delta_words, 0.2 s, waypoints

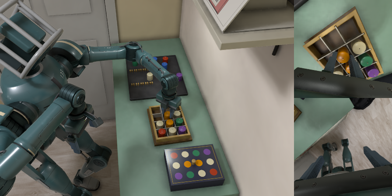R -232 772 566, 0 100 0, -30 0 -95, 110. L 88 984 857, 0 100 0, 81 0 -58, 33. Base. Camera 1865, -1 71 70, 100 1 0

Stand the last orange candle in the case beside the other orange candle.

R right 0 L left 1 down 6 tipaway 0 close 6 B500500500
